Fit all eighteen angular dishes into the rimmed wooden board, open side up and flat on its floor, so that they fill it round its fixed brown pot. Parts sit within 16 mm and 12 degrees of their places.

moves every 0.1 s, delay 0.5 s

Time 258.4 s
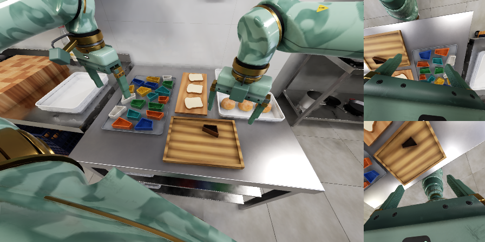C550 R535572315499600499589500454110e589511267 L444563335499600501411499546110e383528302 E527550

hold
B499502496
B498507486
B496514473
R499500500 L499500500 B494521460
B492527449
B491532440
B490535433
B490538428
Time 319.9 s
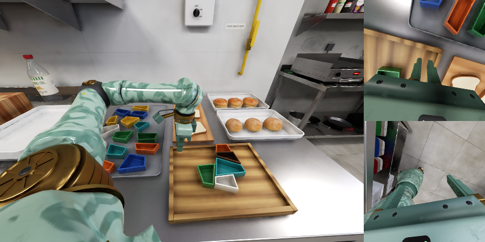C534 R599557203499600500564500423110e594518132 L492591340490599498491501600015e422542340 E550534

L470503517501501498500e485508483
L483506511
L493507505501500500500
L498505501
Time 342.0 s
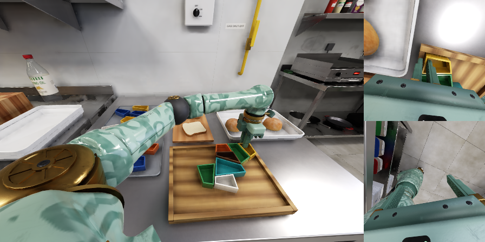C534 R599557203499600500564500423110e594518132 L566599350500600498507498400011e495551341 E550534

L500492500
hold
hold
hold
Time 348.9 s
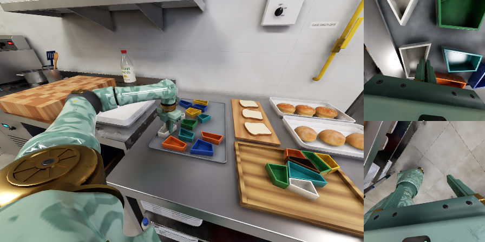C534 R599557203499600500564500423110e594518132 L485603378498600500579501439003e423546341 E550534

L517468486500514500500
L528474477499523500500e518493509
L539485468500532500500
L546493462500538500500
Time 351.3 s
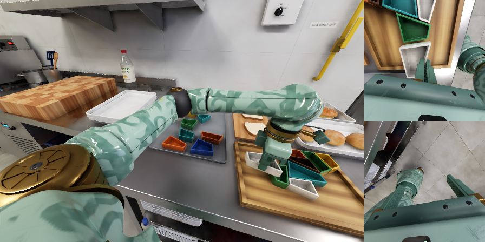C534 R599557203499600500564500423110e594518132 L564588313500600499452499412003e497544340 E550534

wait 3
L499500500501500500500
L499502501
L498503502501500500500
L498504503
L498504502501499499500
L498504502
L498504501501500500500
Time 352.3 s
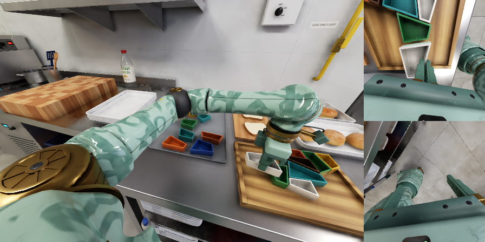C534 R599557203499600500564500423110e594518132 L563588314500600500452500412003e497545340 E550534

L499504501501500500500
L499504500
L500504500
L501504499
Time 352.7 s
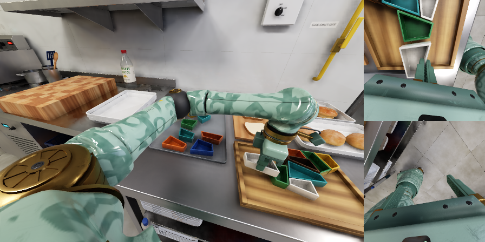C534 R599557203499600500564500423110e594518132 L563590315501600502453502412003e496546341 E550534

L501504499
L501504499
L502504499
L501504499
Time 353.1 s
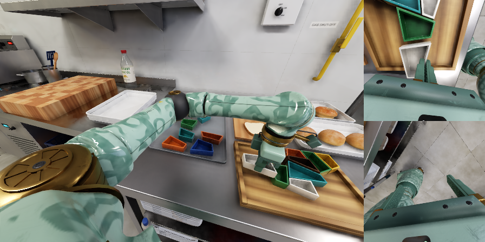C534 R599557203499600500564500423110e594518132 L562592315500600502453502412003e496547341 E550534

L500504499
L500504500
L500504500
L499505500
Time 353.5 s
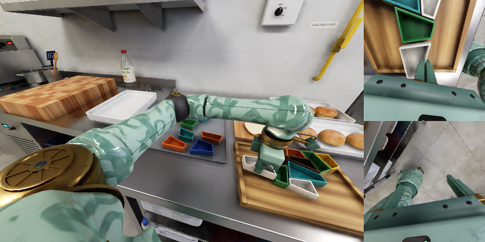C534 R599557203499600500564500423110e594518132 L563595315500600502453502412003e496549340 E550534

L499505499
L499504499
L499504500
L499503500
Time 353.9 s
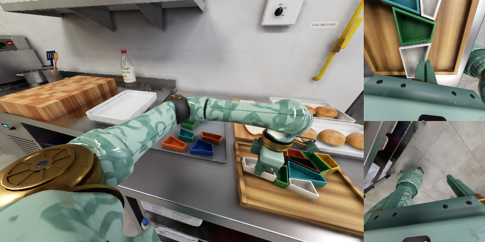C534 R599557203499600500564500423110e594518132 L564597315500600502453502412003e496551340 E550534

hold
hold
L500501500500500500510
L500501500500500500508
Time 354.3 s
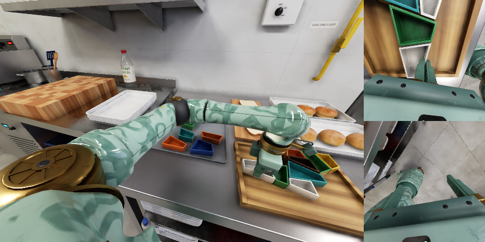C534 R599557203499600500564500423110e594518132 L563599315500600502453502412003e496552340 E550534

hold
hold
L499496500
L499491500
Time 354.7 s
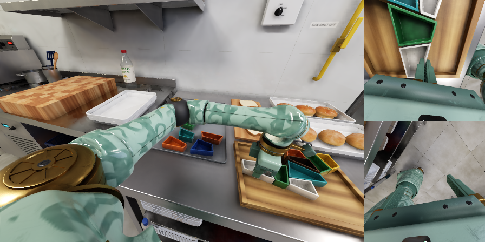C534 R599557203499600500564500423110e594518132 L563600315500600503453502412013e496552340 E550534

L497485503500498500500
L494479509500494500500
L487480520500488500504
L479487533500481500500
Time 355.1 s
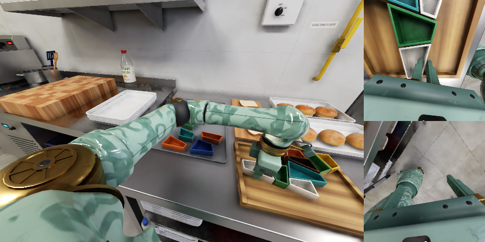C534 R599557203499600500564500423110e594518132 L563599315500600503453502412011e496552340 E550534

L473494543499475500500
L470498549499471500500
L468500551499470500500
L468500551500470500500
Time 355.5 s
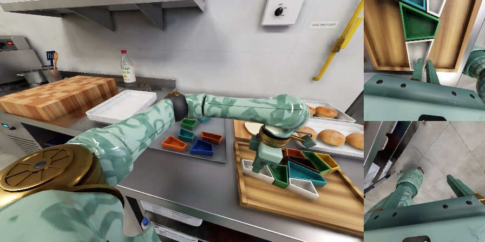C534 R599557203499600500564500423110e594518132 L560592319500600503462503408015e492547343 E550534

L468499552500469500500
L468499552500469500500
L468499552500470500500
L468499552500470500500
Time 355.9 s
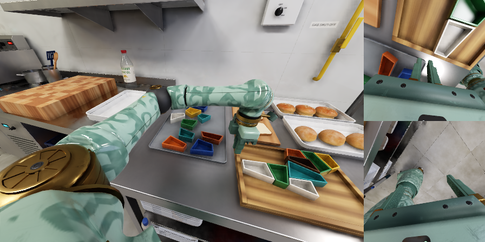C534 R599557203499600500564500423110e594518132 L548591340500600501502501400015e476544348 E550534

L468500551500470500500
L469500549500470500500
L473500544500474500500
L479501534501480500500e496496500
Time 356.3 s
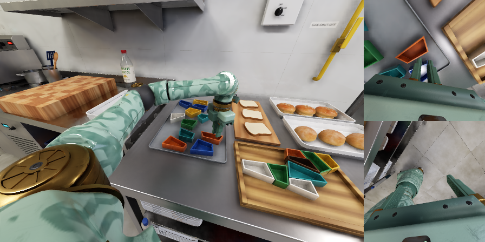C534 R599557203499600500564500423110e594518132 L534590363500600500547500412015e463544350 E550534

L487504522501487500500
L494505511501494500500
L498505503
hold
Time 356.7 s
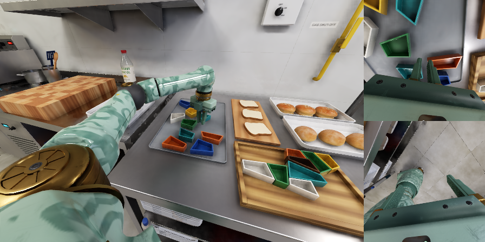C534 R599557203499600500564500423110e594518132 L521591384500600499580499440015e457543350 E550534

hold
L500499500
hold
hold
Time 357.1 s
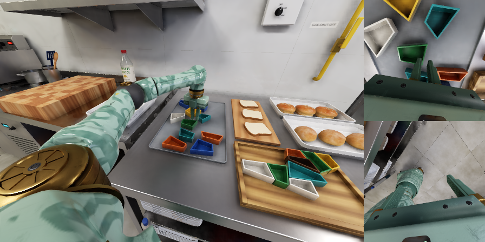C534 R599557203499600500564500423110e594518132 L517593390500600500587500451015e457543350 E550534

hold
L500504500500499501500
L499510500
L499515500
L499517500
L500516500
L500513499
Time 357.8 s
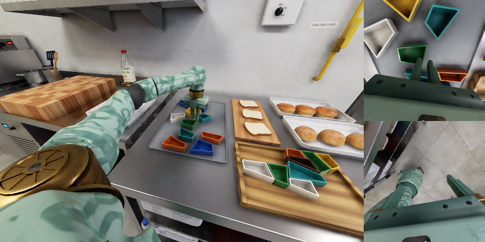C534 R599557203499600500564500423110e594518132 L517593390500600500587500451015e457543350 E550534

L500507499
L499503500
hold
L499500500500500500485
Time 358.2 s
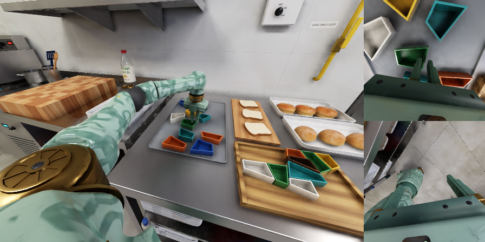C534 R599557203499600500564500423110e594518132 L517600391499600500587501451015e457546350 E550534

hold
hold
hold
L500498499
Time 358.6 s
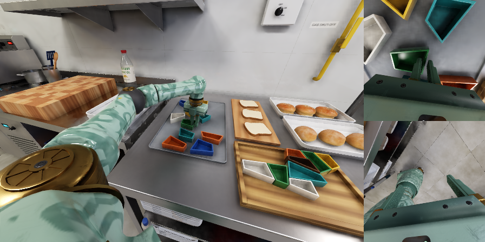C534 R599557203499600500564500423110e594518132 L517603391499600500587501451015e457547350 E550534

L500493499
L500486500500499500500
L500474500500497500500
L500465499500493500500
L500467499500483501500
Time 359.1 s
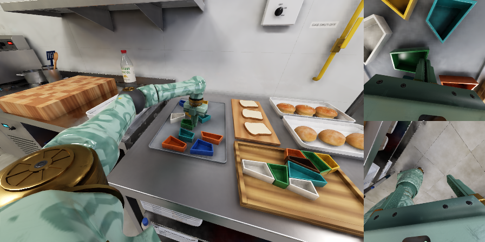C534 R599557203499600500564500423110e594518132 L517603391499600500587501451003e457547350 E550534

L500476499500473501500
L503487495500465500500
L507495488500460500500
L517498474500458500500e501490499
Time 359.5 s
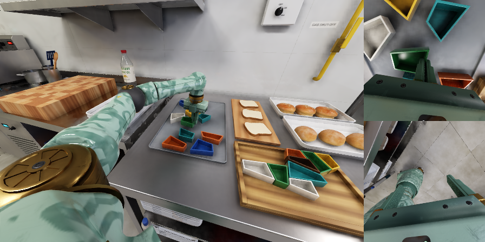C534 R599557203499600500564500423110e594518132 L517595390500600500589500455003e457543350 E550534

L526499461499457500500e506487499
L532499451499457500500e512487499
L536499445499458500500e517486498
L538500443499458500500
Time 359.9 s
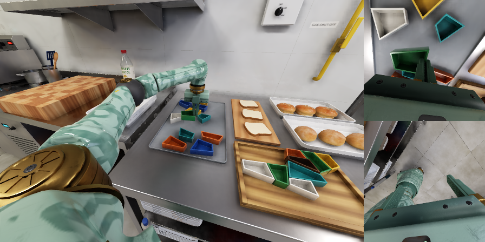C534 R599557203499600500564500423110e594518132 L518586389499600500600501497003e457539350 E550534

L538499443499457501500
L538499443499457501500
L538499443499457500500
L538499444500457499500
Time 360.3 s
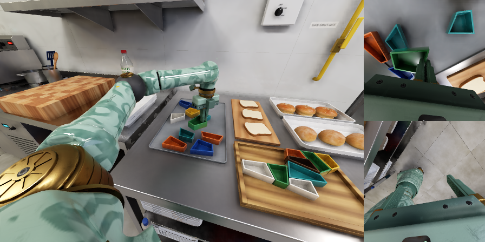C534 R599557203499600500564500423110e594518132 L530586371500600500581500558003e462533349 E550534

L537499444500458500500
Re500500500 L538499443499458500500e545477475
L538499443499457500500
L538499444500457500500
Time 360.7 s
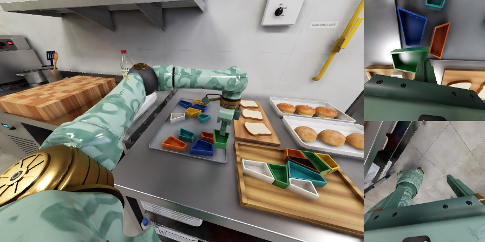C534 R599557203499600500564500423110e594518132 L547586347499600500529500596003e476526346 E550534

L537499446500459499500
L531499454500466499500
L524500465500474499500e526501476
L514502479499484499500
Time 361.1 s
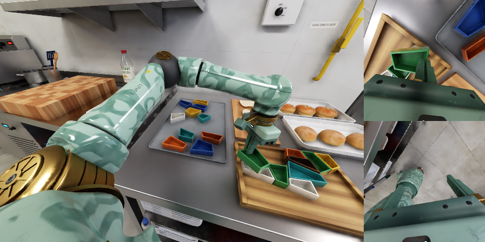C534 R599557203499600500564500423110e594518132 L563586323499600500466500594003e496517335 E550534

L506503490499493499500
L502502497
hold
hold
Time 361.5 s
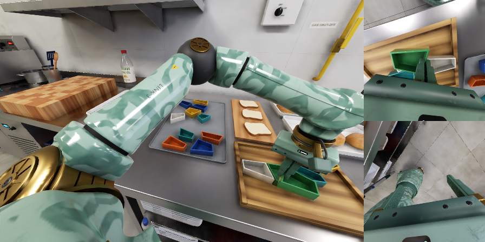C534 R599557203499600500564500423110e594518132 L577586302499600501421499561003e511513321 E550534

hold
hold
hold
hold
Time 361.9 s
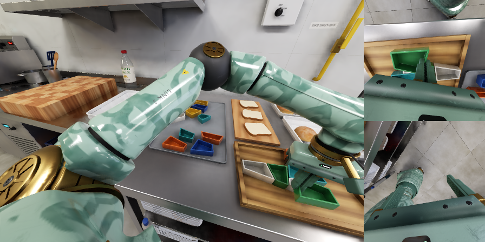C534 R599558203499600500564500423110e594518132 L580588298500600500415500552003e513514320 E550534

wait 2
L500501499
L500503498
L499504498500500499500
L499504498
L500504499500500499500
L500504499500501499500
L499504498
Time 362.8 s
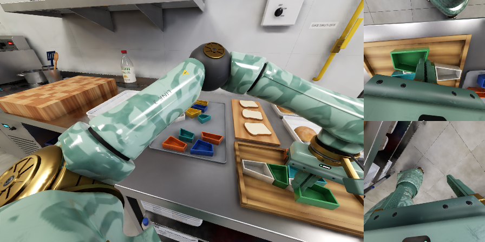C534 R599557203499600500564500423110e594518132 L580589298500600500415500553003e514515320 E550534

L499504498
L500504500
L500504501
L500504501
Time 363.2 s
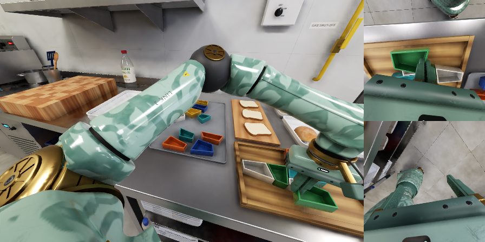C534 R599557203499600500564500423110e594518132 L580591297501600500415501553003e514516320 E550534

L499504502
L499504502
L500504502
L500504502
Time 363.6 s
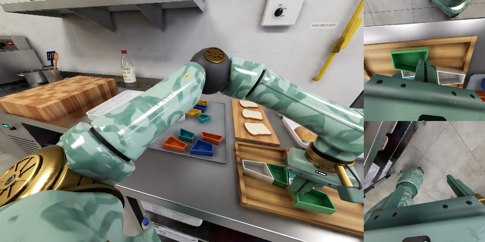C534 R599557203499600500564500423110e594518132 L580593297501600500415501553003e514517320 E550534

L500504501
L499504500
L499504499
L499505499
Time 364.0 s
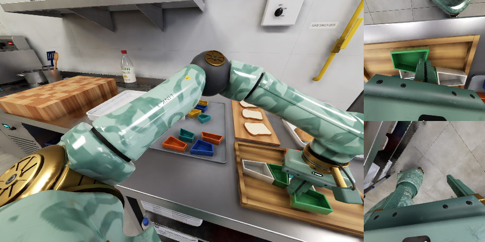C534 R599557203499600500564500423110e594518132 L580595298501600500415501553003e514518321 E550534

L499505499
L500504500
L500504500
L499503499
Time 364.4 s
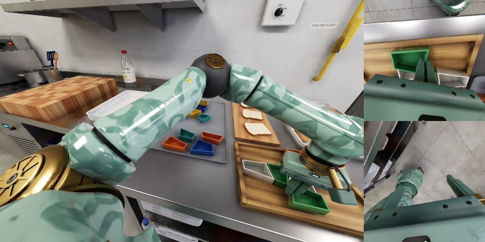C534 R599557203499600500564500423110e594518132 L580598298501600500415501553003e515519321 E550534

L499501499
hold
hold
L500499500
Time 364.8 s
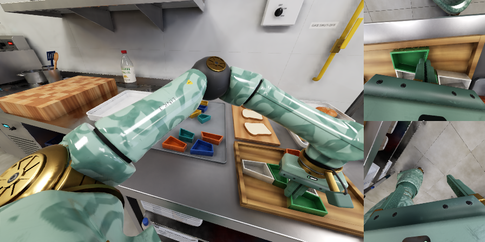C534 R599557203499600500564500423110e594518132 L580600298501600500415501553003e515521321 E550534

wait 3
L499500499500500500510
L499500500500500500508
L499499500
L500495500
L500490499
L499484499500504499500
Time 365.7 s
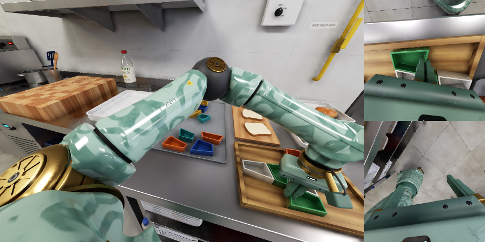C534 R599557203499600500564500423110e594518132 L580600298501600500415501553003e515521321 E550534

L499478500500511500504
L499482500500521500500
L498491500500531500500
L491497505500537500500
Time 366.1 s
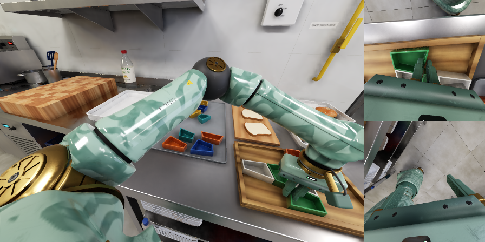C534 R599557203499600500564500423110e594518132 L580599298501600500415501553011e515520321 E550534

L482499512500540500500
L468500520500542500500
L455499528500542500500
L447500533500541500500
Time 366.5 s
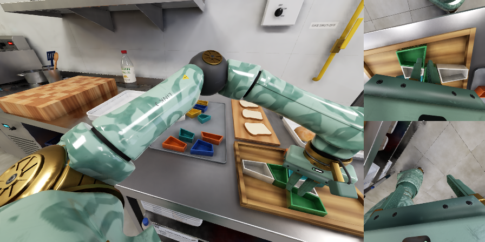C534 R599557203499600500564500423110e594519132 L580592298502600500430502572015e513519323 E550534

L444500535501542500500
L443500535501542501500
L444500535501542501500
L444500536500542501500
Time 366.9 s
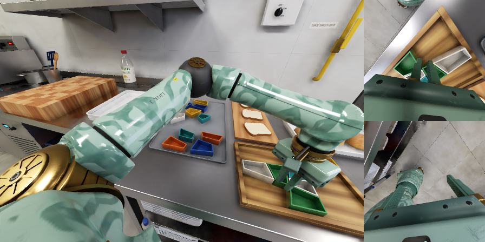C534 R599558203499600500564500423110e594519132 L570591304501600499485501599015e500524335 E550534

L443500536500541501500
L443500536501541501500
L444500535501542500500
L444500535501542500500
